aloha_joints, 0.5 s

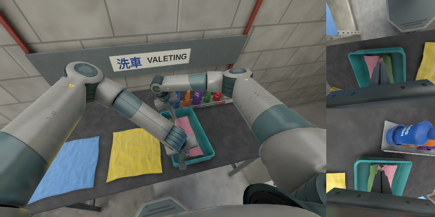R joints 78 24 -98 87 -102 98 -113, 599 -189 56, -14 -35 -93, 0 -94 35, 2. L joints 89 -7 -120 117 -129 55 142, 369 -190 55, 14 -35 -93, 0 94 -35, 2. Torso joints 760. Base. Head -12 48. Camera 134 -18 684, 65 -14 -75, -21 -98 0
[1.547, -0.129, -2.091, 2.043, -2.255, 0.968, 2.474, 0.02, 1.355, 0.411, -1.714, 1.515, -1.784, 1.717, -1.976, 0.02, 0.760, 0.000, 0.000, 0.000, -0.209, 0.837]

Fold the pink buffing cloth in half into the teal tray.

[1.507, -0.085, -2.127, 2.065, -2.341, 0.957, 2.496, 0.00, 1.330, 0.354, -1.729, 1.459, -1.800, 1.714, -1.966, 0.00, 0.762, 0.000, 0.000, -0.001, -0.209, 0.836]
